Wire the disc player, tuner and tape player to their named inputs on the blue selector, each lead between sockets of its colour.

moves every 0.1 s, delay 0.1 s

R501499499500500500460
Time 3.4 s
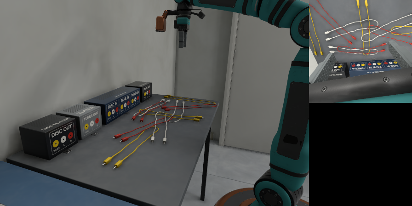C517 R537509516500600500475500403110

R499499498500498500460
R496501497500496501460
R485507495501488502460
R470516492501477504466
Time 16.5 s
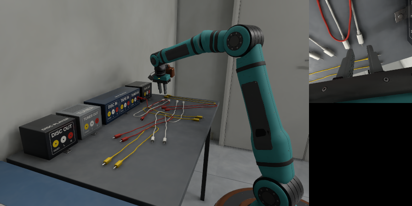C517 R518586585514597520419500558022

R499520499492500506500
R500525499493500505500
R500525499
R500519499
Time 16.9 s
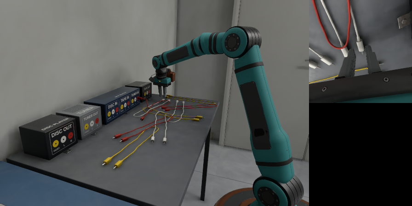C517 R517593585508599512419500558022

R500512499
R501505499
hold
hold
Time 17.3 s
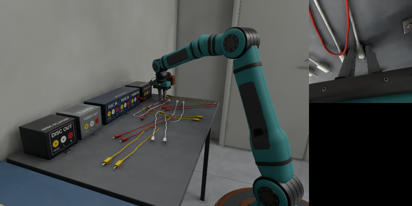C517 R517597585508599511419500558022

R501499499500500500478
hold
hold
hold
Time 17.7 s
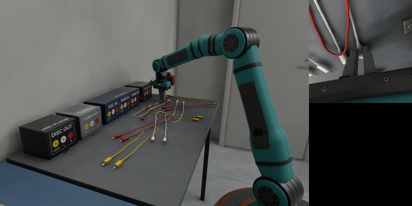C517 R517597585508599511419500558012

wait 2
R502498501501500500500
R504495504502500499500
R509485511507500496500
R514472518512499492500
R516459521518495488500
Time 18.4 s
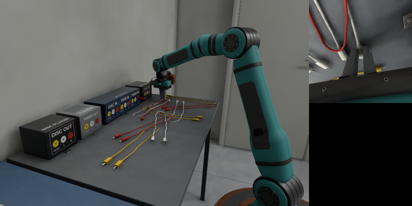C517 R519595587510598515419500558012

R516452520522488486500
R511459515520476490500
R505470506514464494500
R497484496506454498500
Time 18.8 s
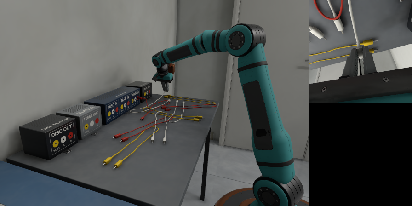C517 R523582594518591538410500544012

R488492484500448500500
R475497466495445500500
R464498450490444499500
R454498436488444497500
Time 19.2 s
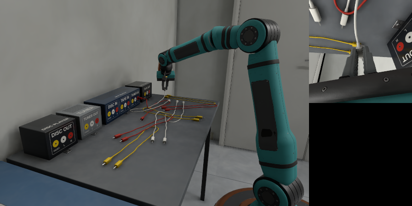C517 R519579588495591542401501486012

R448499429486445494500
R446498426486446492500
R446499427487448490500
R450502436489456490500
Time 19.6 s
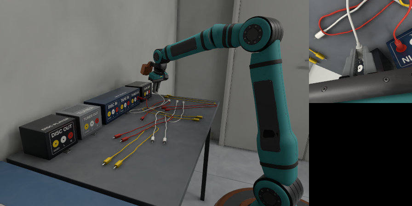C517 R502579565483596520429502430012

R456507447492466491500
R464513466495479494500
R473519483497489497500
R482517495
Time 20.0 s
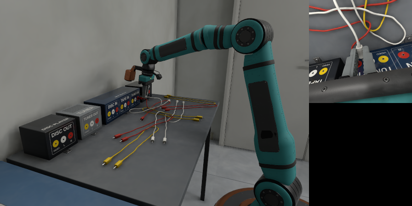C517 R487583550488599506460501408012

R490512499
hold
R498501499500500500500
R500499499
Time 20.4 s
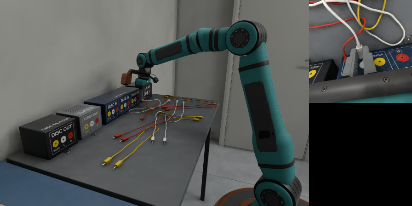C517 R484587549488599505462500408012

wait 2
R500498499
R498498500
R496498500500500499500
R495498501
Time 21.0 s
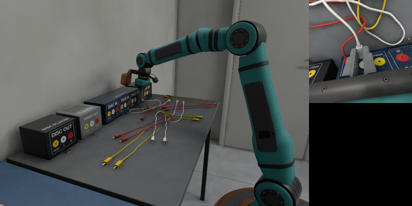C517 R483587550488599505462500408012

R494499501
R494499502
R494499502
R494498502
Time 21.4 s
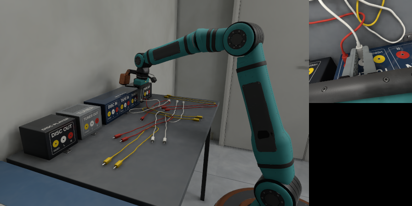C517 R481587550489599505462500408012

R493498502
R493498502
R493499502
R493498502
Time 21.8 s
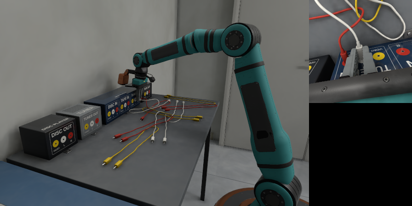C517 R479587551490599504462500408012

R492499503
R492499502
hold
R496499501
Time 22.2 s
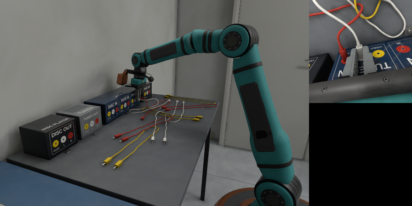C517 R478587552490599504462500408012

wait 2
R499499500
R501499499
R502499498
hold
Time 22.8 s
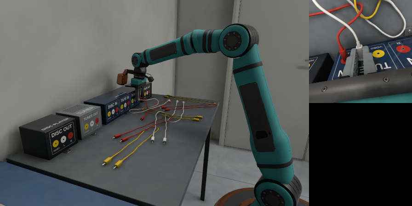C517 R478587552490599505462500408012

hold
hold
R501498498499500500516
hold
hold
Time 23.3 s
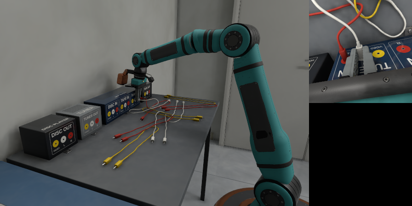C517 R478587551489599505461500408015

hold
R502495499
R505488498
R507480496501498501500
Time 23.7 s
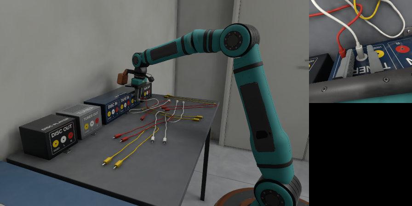C517 R478586551489599504461500408028

R509475492501496501500
R509478484501488501500
R509486473501477502500
R508494461500463503500
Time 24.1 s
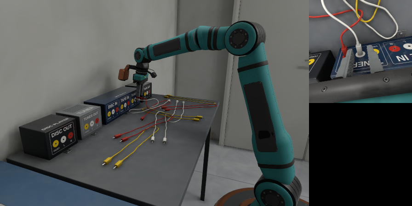C517 R481580548488599504469500405028

R508497450500452504500
R509498444499445505500
R509498440499441505500
R509499439497440505500
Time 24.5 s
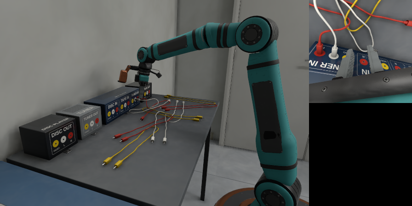C517 R483579532483598496523500403028

R509499438496440505500
R509499440495442504500
R509499443495445503500
R508503453496454502500
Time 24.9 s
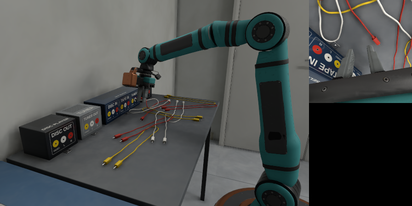C517 R486579512485597482580501440028

R506510466497466501500
R504516479498480500500
R502517489498490500500
R501513495
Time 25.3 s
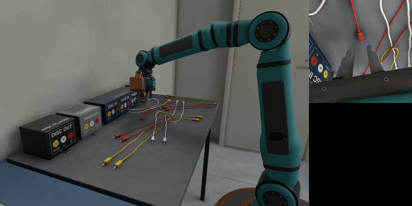C517 R488582502493596474596500474028

hold
hold
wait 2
R501501499
R501504499501501500500
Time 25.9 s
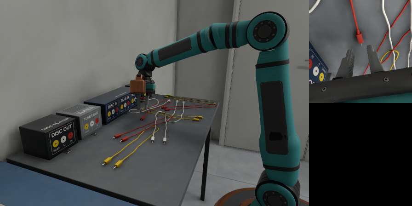C517 R488585501493596473597500475028

R501513499
R501520499
R502527499500501500500
R501527499
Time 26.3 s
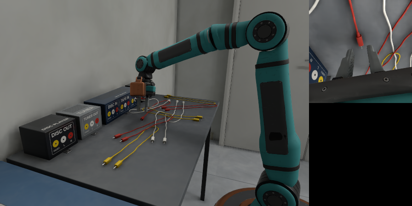C517 R488589501493596474597500475028

R501521499
R501513499
R501506499
R501502499
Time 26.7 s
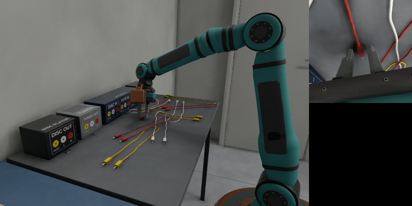C517 R488597501493596474597500474028

hold
R500499499500500500472
hold
hold
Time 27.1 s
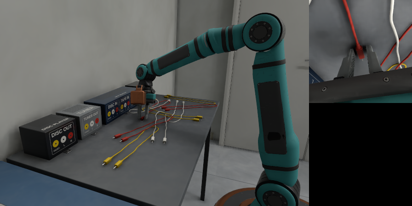C517 R488598501493596474597500474013

hold
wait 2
R501491499
R501481499
R499463497501503500500
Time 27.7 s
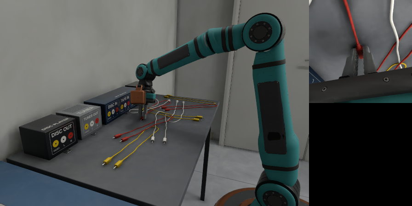C517 R488597501493596474597500474012

R495451492501509500500
R485454482501521500500
R476468471500534500500
R468484462500545500500
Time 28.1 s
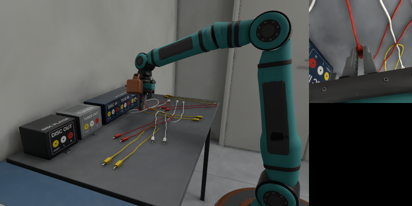C517 R485583498489596476592500460012

R464493457500551501500
R464497455500553501500
R464498456500553501500
R465499457500552501500
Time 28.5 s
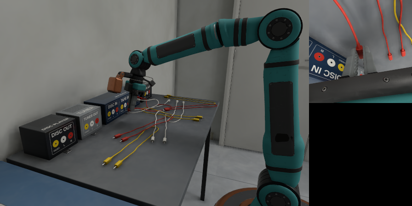C517 R473580484479597486555500416012

R465498458500550501500
R466499459500549501500
R468499462500546501500
R470500465500543501500
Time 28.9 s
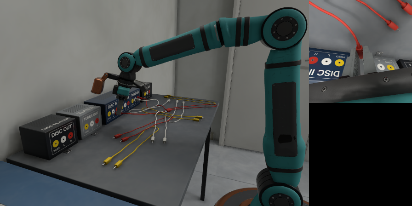C517 R461580471475597500499500400012

R472505475500534501500
R473514487500522501500
R478519498
R483517503500504500500
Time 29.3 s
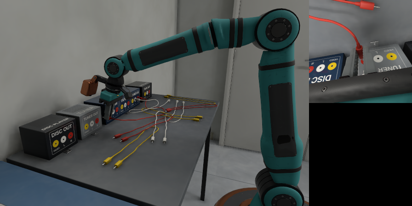C517 R452583463476597510463500407012

R490511503
hold
R499501501
hold
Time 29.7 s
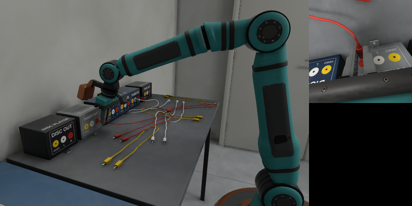C517 R448587464476597510462500408012

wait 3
R499499501
R497499501500500501500
R495499502
R494499502
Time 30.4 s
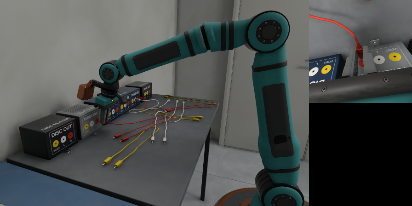C517 R447588464476597510462500408012

R494499503
R494499503
R494499503
R494499503
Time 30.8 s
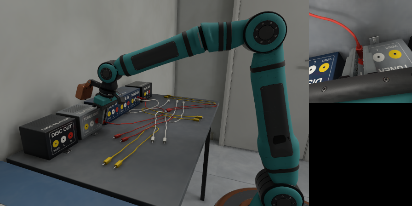C517 R445588465476597510462500408012

R493499503
R493499503
R492499504
R492499504
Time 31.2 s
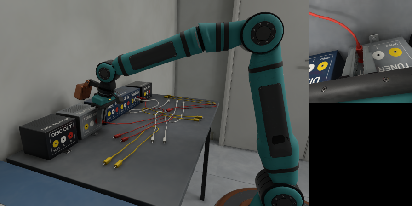C517 R444587465477597510462500408012

R493499504
R495499503
hold
hold
hold
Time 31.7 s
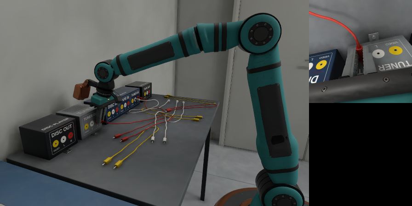C517 R443587466477597509462500408012

R494499503
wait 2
R498499502
R501499500
R502499500
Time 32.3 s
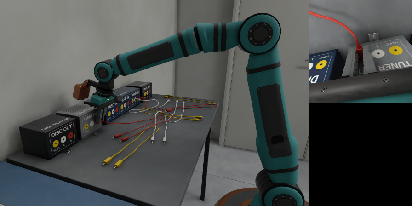C517 R443587466478597509462500408012

hold
hold
R502499500501500501516
hold
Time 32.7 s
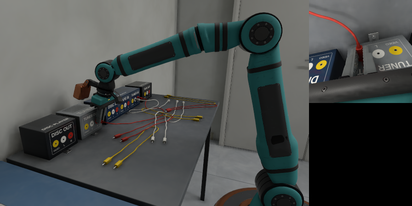C517 R443588466476597510462500408012

hold
R501498500500500500500
hold
R503492499
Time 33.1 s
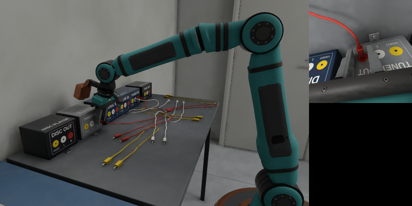C517 R443588466476596510462500408028

R505486498
R509478496500498500500
R512476494500495500500
R515481491500486500500
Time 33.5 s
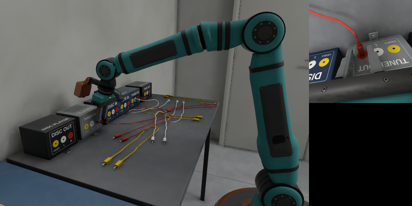C517 R444584465476596510462500407028

R518489488500475500500
R522496484500462500500
R526498481500452500500
R530498479500446500500
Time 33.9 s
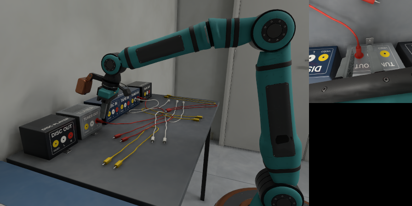C517 R450580462474597504486500401028

R531499478500444499500
R529499479500447499500
R525501481500453499500
R519506486499465500500
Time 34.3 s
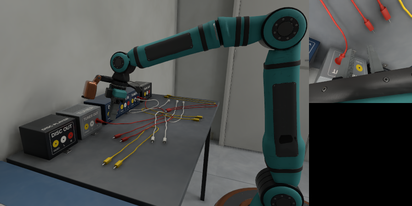C517 R460580455477597489547501412028

R513512490499477500500
R507515495500488500500
R503513498500495499500
R501508499
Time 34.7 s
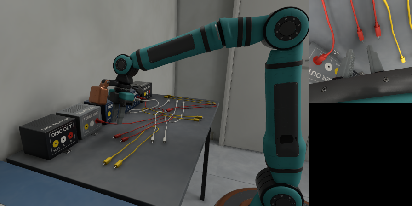C517 R464583451482597482573501432028

R501503500
hold
hold
R501501500500500500497
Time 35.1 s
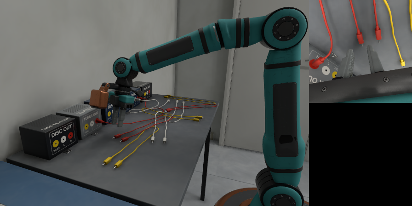C517 R465585451483597481574500433028

R502505499500500501497
R502513499
R503520499
R502526499
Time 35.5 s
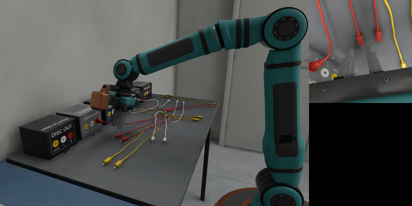C517 R465588450482597481574500433025

R501527500
R501522500
R501514500
hold
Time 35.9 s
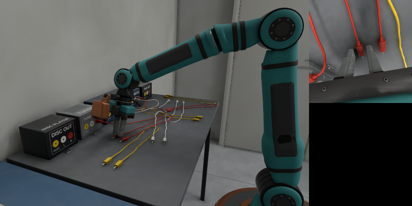C517 R465597450482597481574500433025

hold
hold
R501499500500500500475
hold
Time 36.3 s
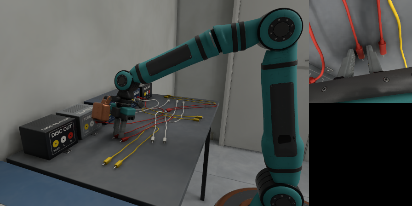C517 R465598450482597481574501433023

hold
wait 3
R500492500
R500482500
R501464503500502500500
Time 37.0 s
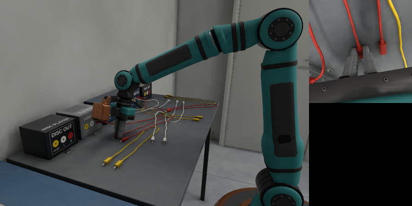C517 R465598450482597481574500433012

R502452509500507500500
R503454526500519500500
R505467544500531500500
R506482563500545500500
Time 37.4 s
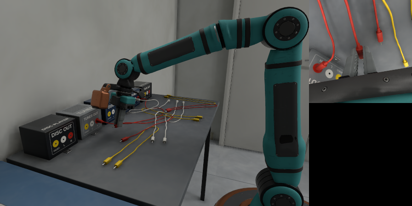C517 R465585454481597483569500427012

R507492575500554500500
R508497582500558500500
R508499582501558500500
R507500573501552500500
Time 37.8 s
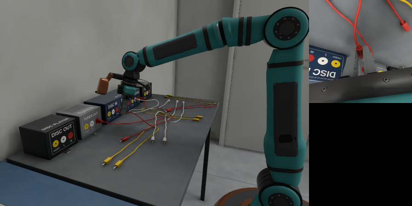C517 R467580476475597494519499402012

R504503559502542500500
R496510541502528500500
R488517526501515500500
R485519514
